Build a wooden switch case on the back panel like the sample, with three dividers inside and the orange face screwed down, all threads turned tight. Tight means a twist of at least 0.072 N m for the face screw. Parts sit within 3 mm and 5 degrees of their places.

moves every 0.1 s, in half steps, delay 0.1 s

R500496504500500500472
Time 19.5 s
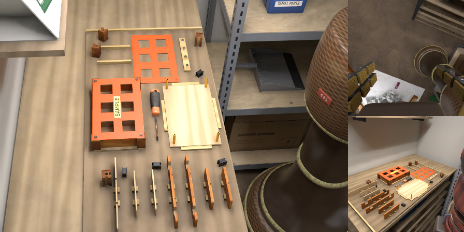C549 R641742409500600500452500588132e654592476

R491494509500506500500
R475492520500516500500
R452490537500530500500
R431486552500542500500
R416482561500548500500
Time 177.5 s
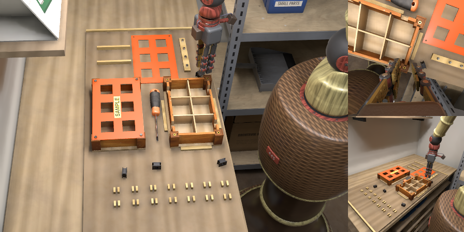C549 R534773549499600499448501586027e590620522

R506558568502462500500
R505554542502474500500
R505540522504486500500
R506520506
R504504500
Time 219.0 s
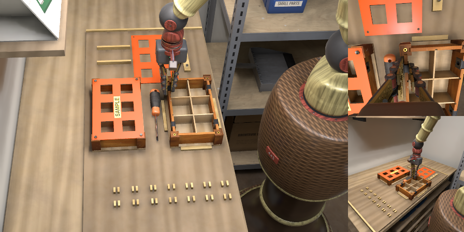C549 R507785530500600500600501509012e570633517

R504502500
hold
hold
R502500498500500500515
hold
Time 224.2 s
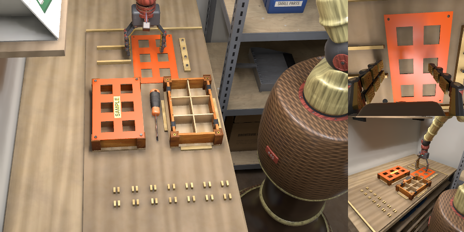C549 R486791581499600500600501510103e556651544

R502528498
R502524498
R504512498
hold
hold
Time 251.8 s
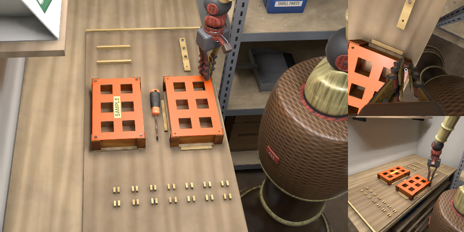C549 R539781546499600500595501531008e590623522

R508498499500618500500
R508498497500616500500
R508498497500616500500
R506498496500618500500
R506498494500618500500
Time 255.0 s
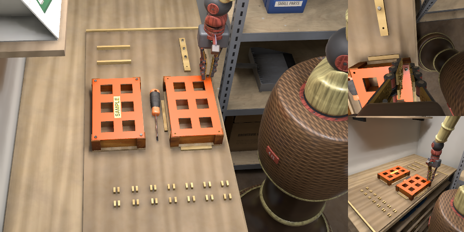C549 R539780546500600500596500527015e590623522

R498498496498382500500
R498496494500382500500
R500496494500382500500
R503496492500382502500
R503498492500382502500
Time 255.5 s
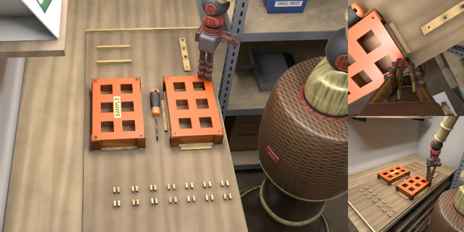C549 R538780544500600499519501598015e589623521

R504498494500382500500
R506496494500382500500
R506496494500382500500
R508496495500382500500
R508498497500382500500
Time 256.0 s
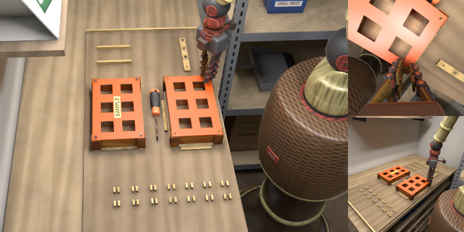C549 R538780543500600500420500560015e590623520

R508498499500382502500
R510496501500382502500
R510496501500382500500
R508498503500382500500
R506500502500390500491
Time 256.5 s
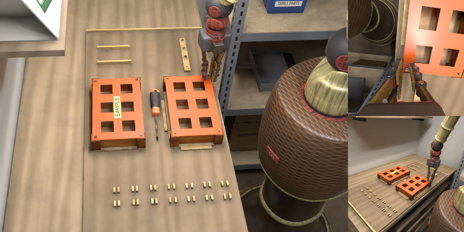C549 R540780543500600500411500454015e591622520

R504498502500432500500
R504496500500476500500
hold
hold
hold
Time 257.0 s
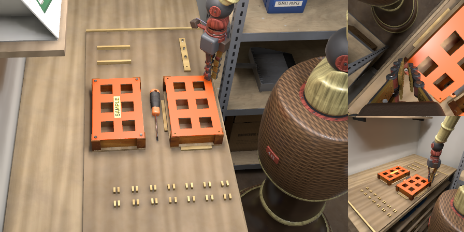C549 R540781543500600500437500422009e591622520

R502498500500508502500
R502498498500550500500
R498498496500594500500
R498498496500614500500
R498498498500618500500
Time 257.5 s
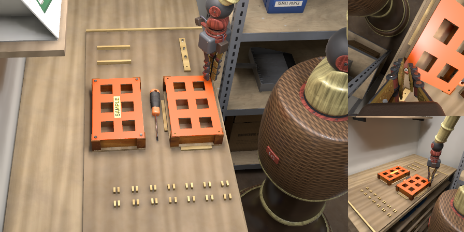C549 R540781543500600500409500459008e590622520

R498498498500618500500
R498498500500618500500
R498498502500618500500
R498498502500618500500
R500498504500618500500
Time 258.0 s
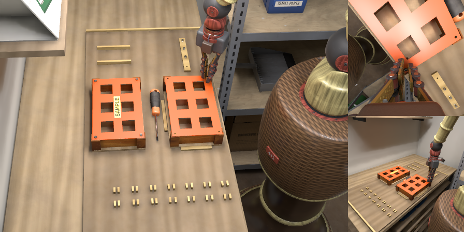C549 R538781543500600500423500564008e589623521

R500498504500618500500
R502498504500618500500
R504498504500618500500
R504498504500618500500
R506498504500618500500
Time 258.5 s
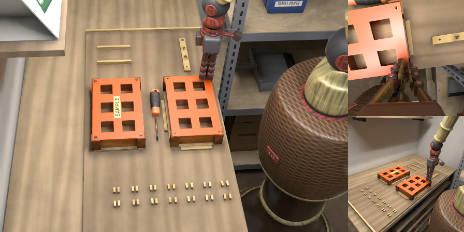C549 R537781545500600500523500597008e589623521

R508498503500618500500
R508498503500618500500
R508498501500618500500
R508498501500618500500
R508498499500618500500
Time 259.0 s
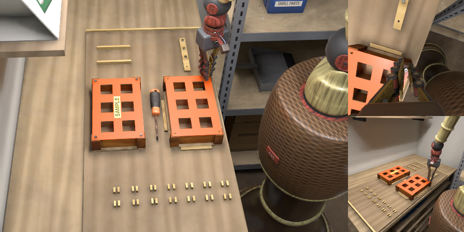C549 R539781546499600500598501522008e590623522

R508498499500618500500
R508498497500618500500
R508498497500618500500
R506498494500618500500
R506498494500618500500
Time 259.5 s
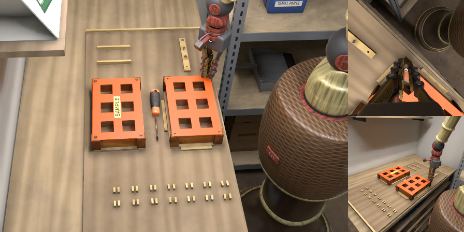C549 R540781545499600500563500422008e590622521

R504498494500618500500
R502498494500610500500
R502498496500568500500
R502498498500524500500
hold
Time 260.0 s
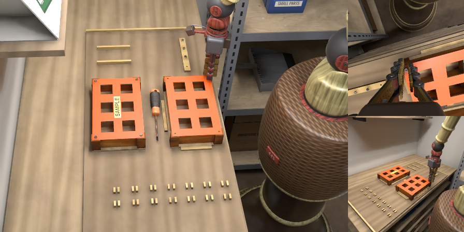C549 R541781544500600500481500402008e591622521

hold
R502498500500500500507
hold
hold
hold
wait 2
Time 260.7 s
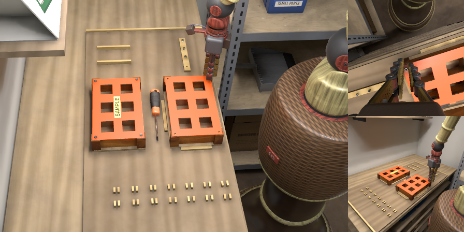C549 R541781544500600500481500402015e590622521

hold
R504494498
R504492500502492502500
R502492502500450502500
R502494504500406500500
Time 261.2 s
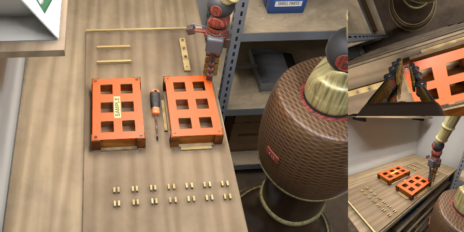C549 R541780544499600500497500400015e591622521

R502496506500388500500
R500498504500384500500
R498498504500382500500
R498496504500382500500
R498496502500382500500
